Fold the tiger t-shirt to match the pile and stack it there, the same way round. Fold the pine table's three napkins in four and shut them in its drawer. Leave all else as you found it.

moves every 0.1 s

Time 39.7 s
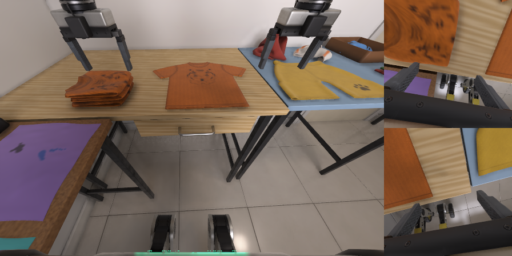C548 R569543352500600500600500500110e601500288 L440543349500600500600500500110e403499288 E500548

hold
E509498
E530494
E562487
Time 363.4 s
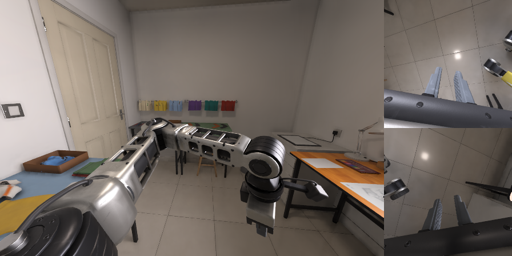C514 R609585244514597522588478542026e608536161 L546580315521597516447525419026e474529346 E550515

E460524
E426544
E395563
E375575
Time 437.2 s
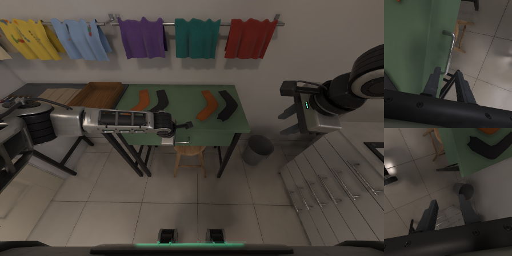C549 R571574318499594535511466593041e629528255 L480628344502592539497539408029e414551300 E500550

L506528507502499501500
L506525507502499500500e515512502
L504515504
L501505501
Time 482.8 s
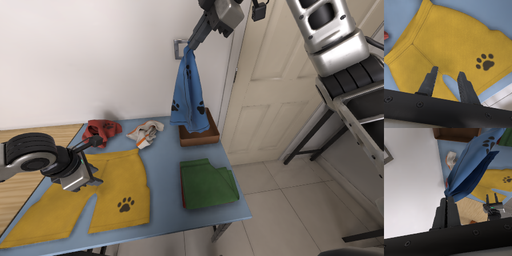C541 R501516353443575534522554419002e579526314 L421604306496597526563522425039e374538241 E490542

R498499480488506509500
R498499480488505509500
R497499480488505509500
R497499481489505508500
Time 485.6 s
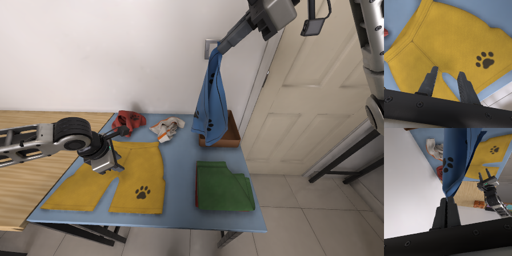C541 R518516340438571534488535407002e595530299 L435604319501597526549522416039e377538263 E500542

B493500524
R499500499 B491500530
L499500499 B489500536
R499500500 B487499542
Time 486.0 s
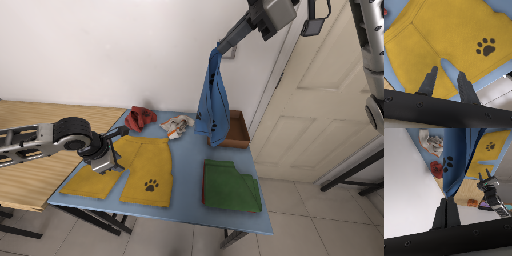C541 R518516340438571535488535407002e595530298 L435604319501597526549522416039e377538263 E500542

B486499547
B485499552
B483499557
B481499561
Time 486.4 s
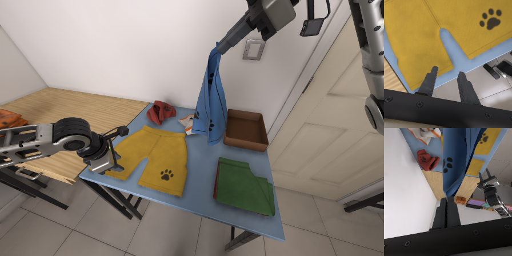C541 R518516340438571534488535407002e595530298 L435604319501597526549522416039e377538262 E500542

B480499565
B480499569
R499500500 B479499573
L499500500 B478498576
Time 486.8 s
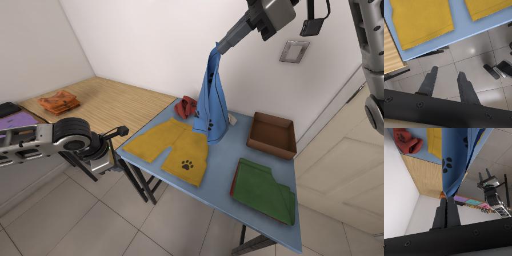C541 R518516340438571534488535407002e595530298 L435604319501597526549522416039e377538262 E500542

B477498578
B476498580
B475498582
B475498584
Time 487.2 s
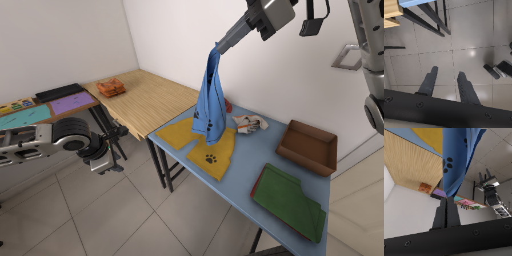C541 R517516340438571534488535407002e595530299 L434604319501597526549522416039e377538262 E500542

B475498584
B475498584
B475498584
B475498584
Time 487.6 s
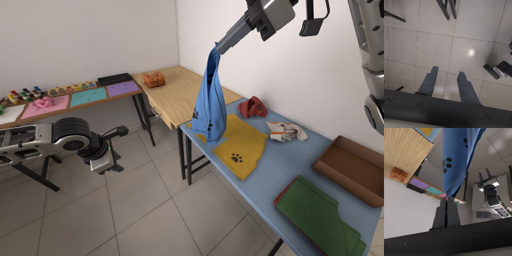C541 R517516340438571534488535407002e595530299 L434604319501597526549522416039e377538262 E500542

B475498583
B476499582
B477499580
B477498577
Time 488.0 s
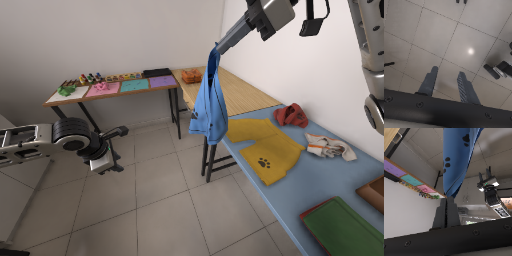C541 R517516340438571534488535407002e595530299 L434604319501597526549522416039e377538262 E500542

B478498574
B479499571
B480499568
L500500500 B481499564
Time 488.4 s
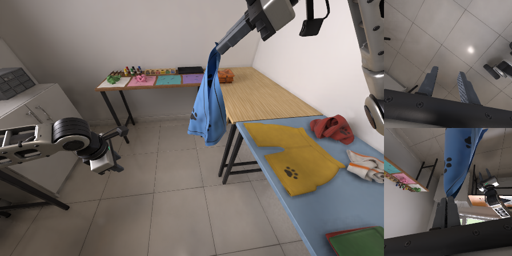C541 R517516340438571535488535407002e595530299 L434604319501597526549522416039e377538262 E500542

B482499560
L501500500 B484499555
R501500500 B485499550
B487499544
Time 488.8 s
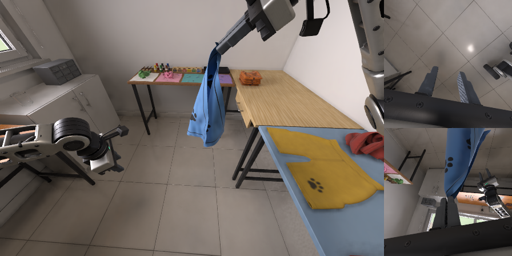C541 R517516340438571535488535407002e595530299 L435604319501597526549522416039e377538262 E500542

B488500539
B490500533
L500500501 B492500528
R501500500 L501500501 B494500522
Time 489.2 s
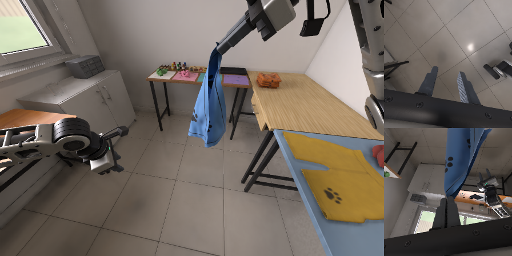C541 R518516340438571535488535407002e595530299 L435604319501597526549522416039e377538263 E500542

B495500516
R501500500 B497500509
R501500500
B503500500
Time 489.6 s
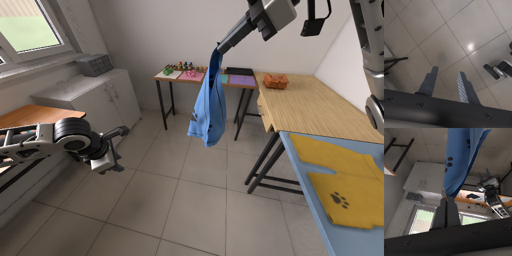C541 R518516340438571535488535407002e595530299 L435604319501597526549522416039e377538263 E500542

B507500500
B512500500
B517500500
B523500500
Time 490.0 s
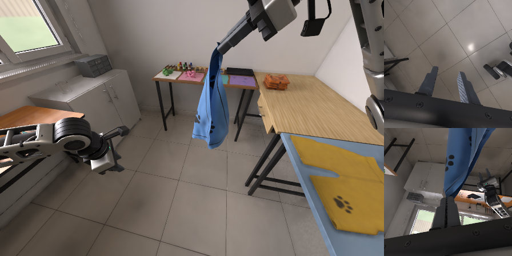C541 R518516340438571535488535407002e595530299 L435604319501597526549522416039e377538263 E500542

B527500500
B531500500
B535500499
B540500499
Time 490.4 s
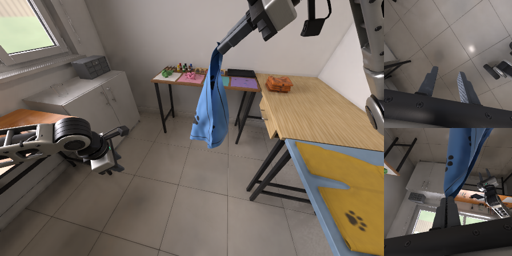C541 R518516340438571535488535407002e595530299 L435604319501597526549522416039e377538263 E500542

B544500500
B548500500
B551500499
B554500499
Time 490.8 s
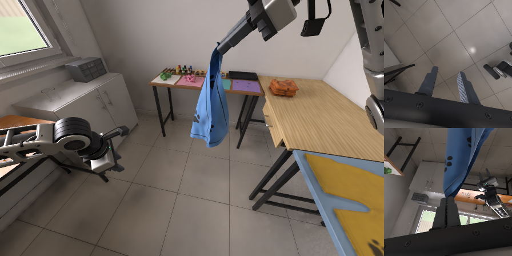C541 R518516340438571535488535407002e595530299 L435604319501597526549522416039e377538263 E500542

B558500500
B561500500
B564500499
B566500499
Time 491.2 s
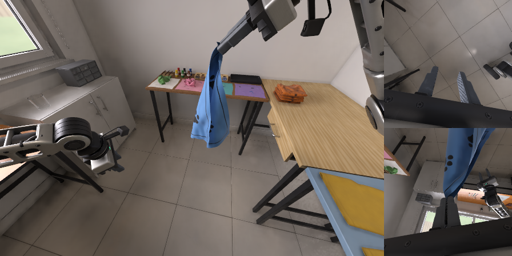C541 R518516340438571535488535407002e595530299 L435604319501597526549522416039e377538263 E500542

B568500499
B570500499
B571500499
B573500499
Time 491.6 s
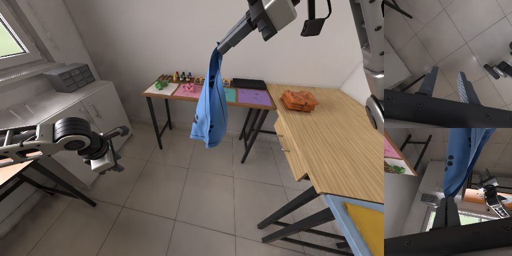C541 R518516340438571535488535407002e595530298 L435604319501597526549522416039e377538263 E500542

B574500500
B574500500
B574500499
B574499499
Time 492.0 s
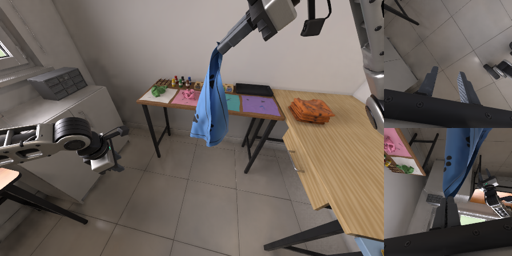C541 R518516340438571535488535407002e595530298 L435604319501597526549522416039e377538263 E500542

B574499499
B573500499
B572500499
L500500500 B571500499
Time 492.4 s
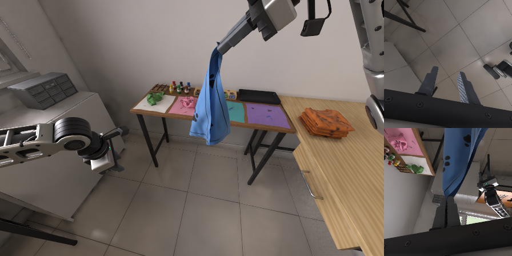C541 R518516340438571535488535407002e595530298 L435604319501597526549522416039e377538263 E500542

B569500499
B567500500
B564500500
B562500499
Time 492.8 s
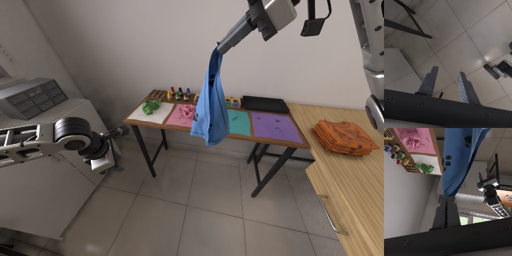C541 R518516340438571535488535407002e595530298 L435604319501597526549522416039e377538263 E500542

B559500499
B557500499
B553500500
B549500500
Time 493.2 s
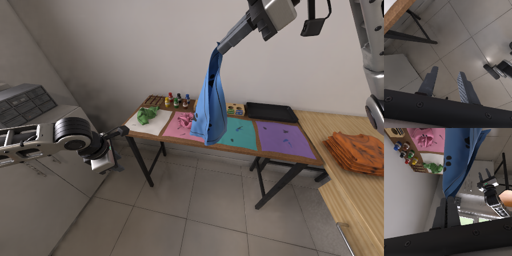C541 R518516340438571534488535407002e595530298 L435604319501597526549522416039e377538263 E500542

B545500500
B542500499
B538500499
B533500500
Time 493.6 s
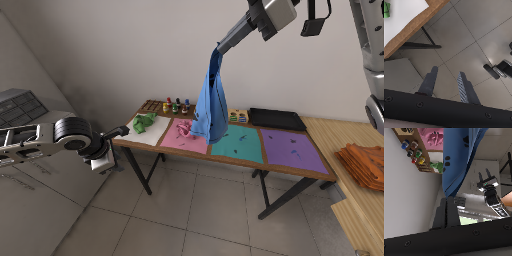C541 R518516340438571534488535407002e595530298 L435604319501597526549522416039e377538263 E500542

B529500500
B524500500
B519500499
B514500500
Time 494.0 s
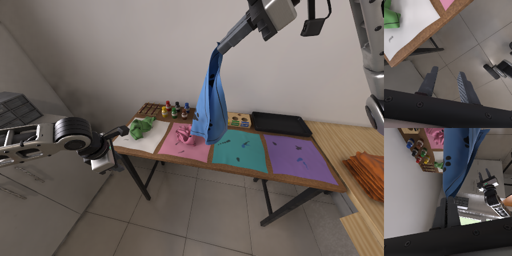C541 R518516340438571534488535407002e595530298 L435604319501597526549522416039e377538262 E500542

B510500500
B505500500
B502500498
B501500494
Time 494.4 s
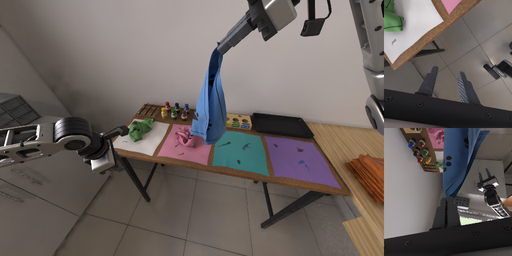C541 R518516340438571535488535407002e595530298 L435604319501597526549522416039e377538263 E500542

B503500488
B504500481
B506500475
R501500500 L501500500 B507500469
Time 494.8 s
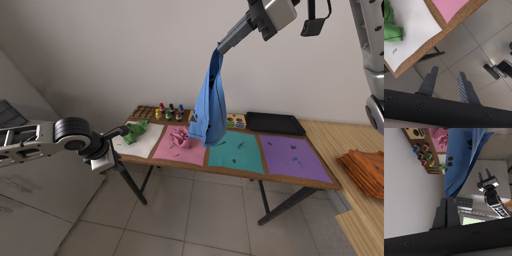C541 R518516340438571535488535407002e595530298 L435604319501597526549522416039e377538263 E500542

B508500464
B509500458
B510499453
B511499447
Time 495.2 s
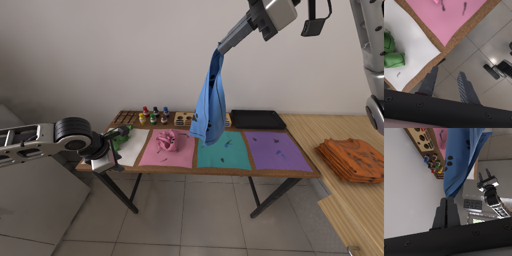C541 R518516340438571535488535407002e595530298 L435604319501597526549522416039e377538263 E500542

R501500500500501500500 B512499443
B513500438
L500500501 B514499434
B515499431
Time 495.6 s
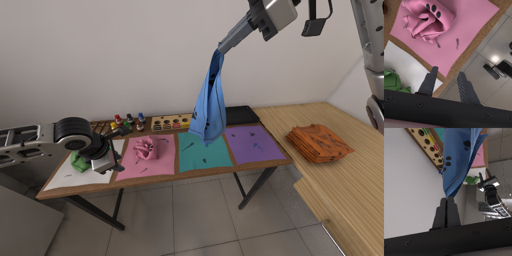C541 R518516340439571535487535407002e596530298 L435604319501597526549522416039e378538263 E500542

R501500500 B516499428
L501499500 B516499424
B517499421
R501500500 B517499419
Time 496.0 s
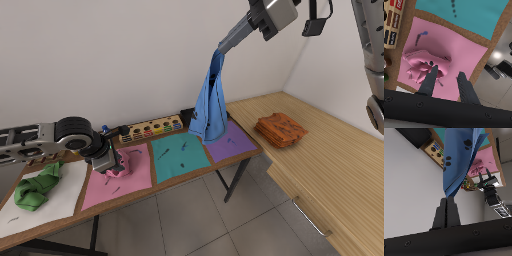C541 R518516339439571535487535407002e596530298 L435604320501597526549522416039e378538263 E500542

B517499418
B518498417
B518498416
B518499415
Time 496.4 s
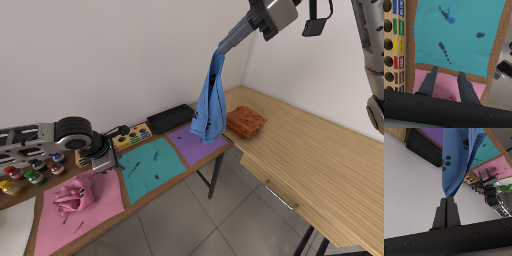C541 R518516340439571535487535407002e596530298 L435604319501597526549522416039e378538263 E500542

B518499415
B518499416
B518498418
B517498419
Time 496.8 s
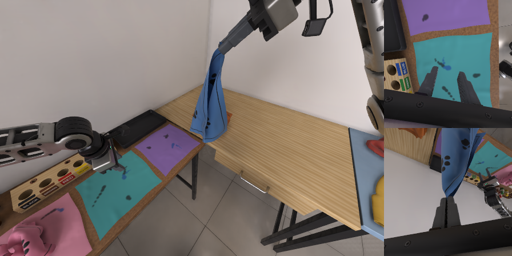C541 R518516340439571535487535407002e596530298 L435604319501597526549522416039e378538263 E500542

B517499421
B516499423
B516499426
B515499429
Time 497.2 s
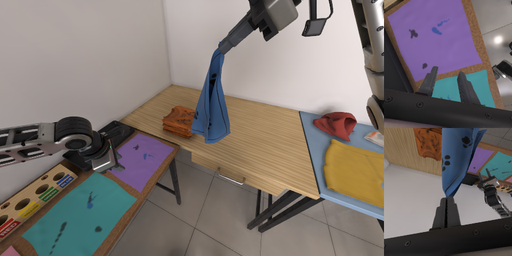C541 R518516340439571535487535407002e596530298 L435604319501597526549522416039e378538263 E500542

B514499433
B513499437
B513500441
B512500446
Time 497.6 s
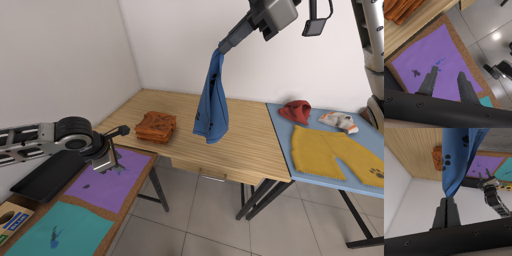C541 R518516340439571535487535407002e595530298 L435604319501597526549522416039e377538263 E500542

R499500500 B511499451
L499500499 B509499456
B508500461
B507500467
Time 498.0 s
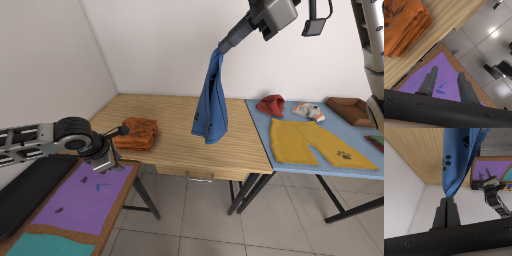C541 R518516340439571535487535407002e595530298 L435604319501597526549522416039e377538263 E500542

R499500500 B506500473
B504500479
R499500500 B503500485
L499500499 B502500491
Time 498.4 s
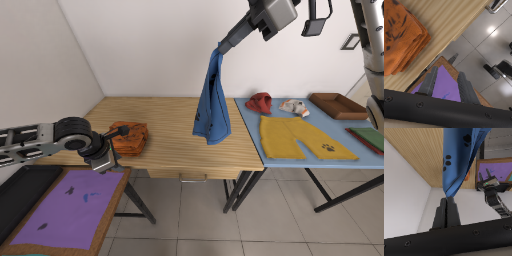C541 R518516340439571535487535407002e595530298 L435604319501597526549522416039e377538263 E500542

hold
hold
hold
hold
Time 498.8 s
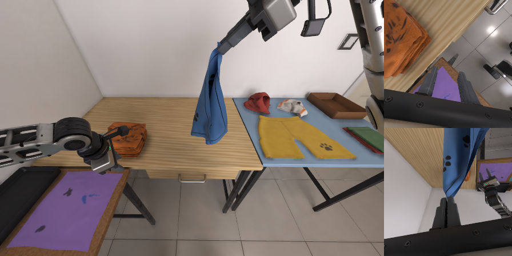C541 R518516340439571535487535407002e595530299 L435604319501597526549522416039e377538263 E500542

hold
hold
hold
hold
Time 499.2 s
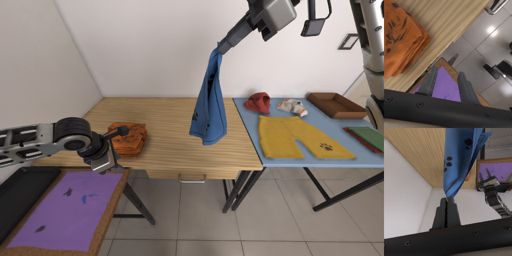C541 R518516340439571535487535407002e595530298 L435604319501597526549522416039e377538263 E500542

hold
hold
hold
hold
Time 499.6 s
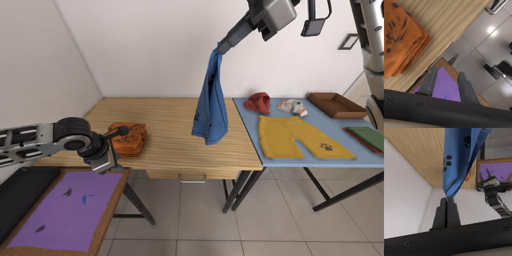C541 R518516340439571535487535407002e595530298 L435604319501597526549522416039e377538263 E500542

hold
hold
hold
hold
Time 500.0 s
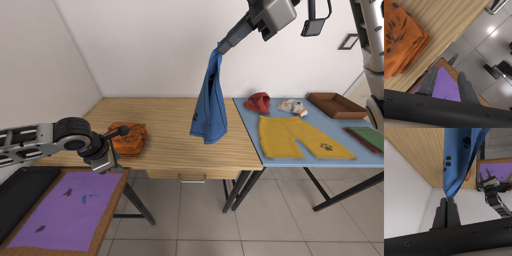C541 R518516340439571535487535407002e595530298 L435604319501597526549522416039e377538263 E500542

hold
hold
hold
hold
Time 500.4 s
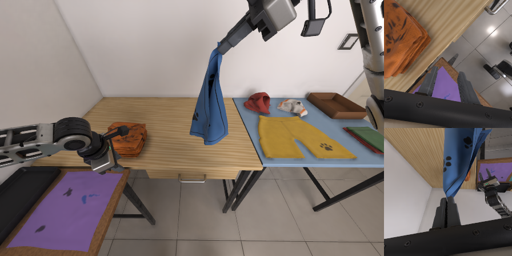C541 R518516340439571535487535407002e595530298 L435604319501597526549522416039e377538263 E500542

hold
hold
hold
hold
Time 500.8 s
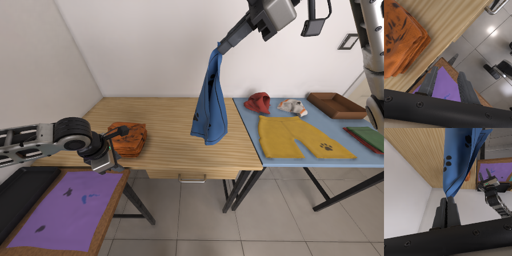C541 R518516340439571535487535407002e595530298 L435604319501597526549522416039e377538263 E500542

hold
hold
hold
hold
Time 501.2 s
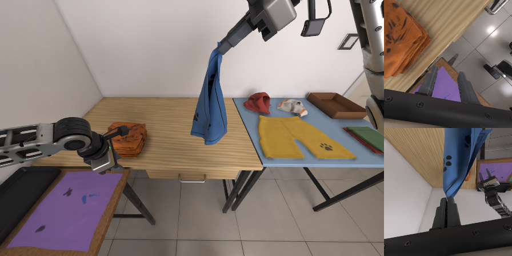C541 R518516340439571535487535407002e595530298 L435604319501597526549522416039e377538263 E500542

hold
hold
hold
hold
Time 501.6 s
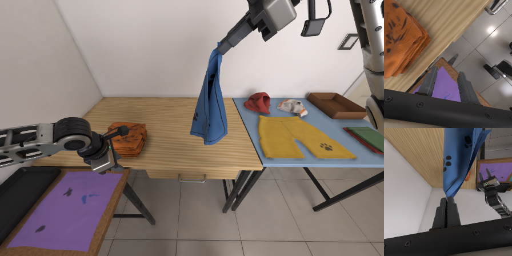C541 R518516340439571535487535407002e595530298 L435604319501597526549522416039e377538263 E500542

hold
hold
hold
hold
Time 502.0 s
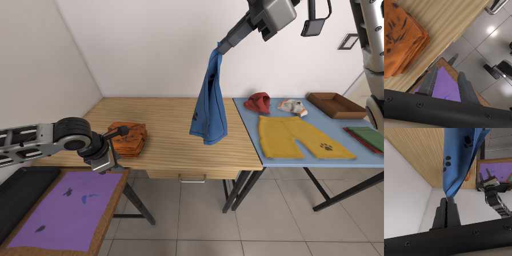C541 R518516340439571535487535407002e595530298 L435604319501597526549522416039e377538263 E500542

hold
hold
hold
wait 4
R496502509500502500500
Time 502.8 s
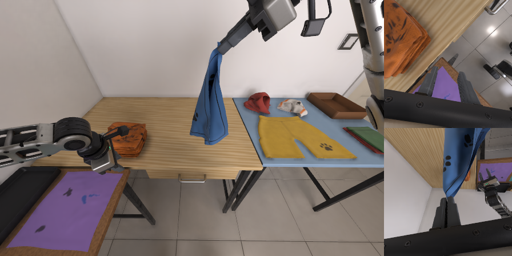C541 R518516340439571535487535407002e595530298 L435604319501597526549522416039e377538263 E500542

R491504519500504500500
R489505523500504500500
R489504522500504500500
R490504520500505500500
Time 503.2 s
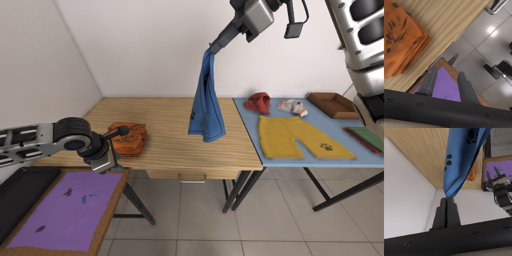C541 R514518348441571538482535408002e590530301 L435604319501597526549522416039e377538263 E500542

R491504520501505500500
R491504519501504500500
R491504519500504500500 L501500500501500499500
R492503518500505501500 L503499501504498496500
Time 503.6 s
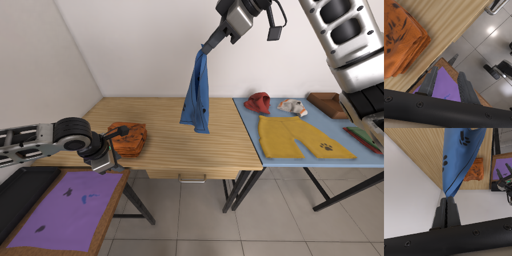C541 R510520357443571542477535409002e585529304 L435604319501596526549522416039e377538262 E500542

R492503517500505500500 L505497503508495493500
R493503516500504500500 L508494503510494492500
R492503516501504500500 L511493503511494491500
R494503515501505500500 L515491504511494491500
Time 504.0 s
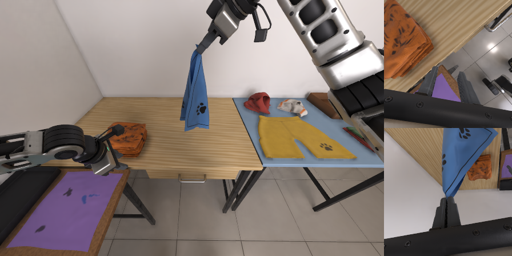C541 R506521364446571546471535411002e580528305 L438602321509591540559527424039e375538258 E500542

R494503513500505500500 L517490504511495491500
R495503513500504500500 L519489505511495491500
R494502512500504500500 L520489505510494491497
R495502511500504500500 L521488506510494491500
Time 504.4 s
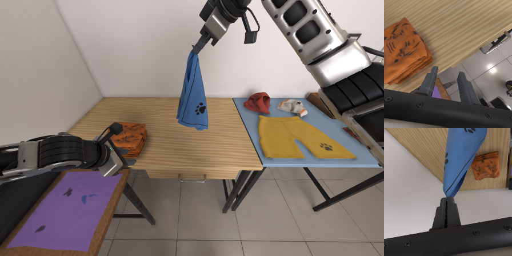C541 R504522370449571549465535413002e576527306 L446597323517582555569530434036e375539257 E500542

R496502510500504500500 L521488506511494491500
R497501509501505501500 L521489505511494491500
R497501507501505501500 L521490505510495491500
R498501506500504500500 L521491505510495491500
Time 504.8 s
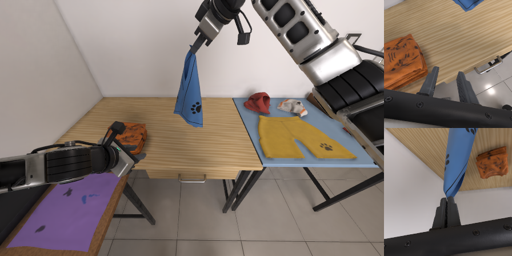C541 R502523374452570553459535416002e573526307 L456592325522569569578530445036e377543261 E500542

R498501505500504500500 L520492506511494492500
R499501503500504500500 L519493506511494492500
R500501502500504500500 L518493506511494491500e510516513
L517494506511494491500
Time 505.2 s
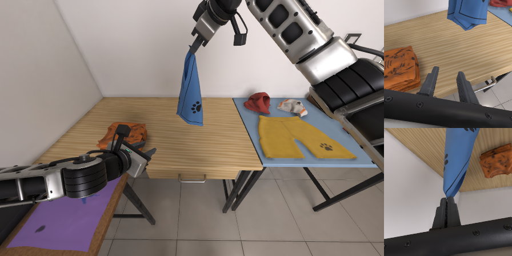C541 R502523376456571555454535418002e572526307 L464589328523554581586527457036e382551267 E500542

R500500500500501500500 L517494507511495491500
L518494508510495491500
L518494509510494491500
L518495509511494491500
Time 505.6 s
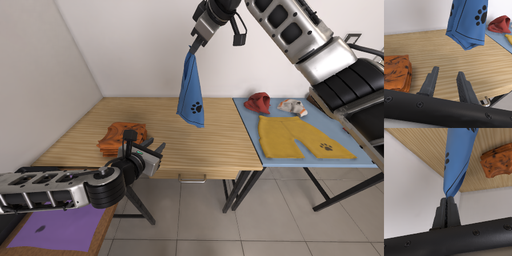C541 R502524376456571555454535419002e572526307 L472587331522537590593520469036e388560272 E500542

L518495509511494492500
L519495510511494492500e522521513
L519495510511495491497
L519495510510495491500
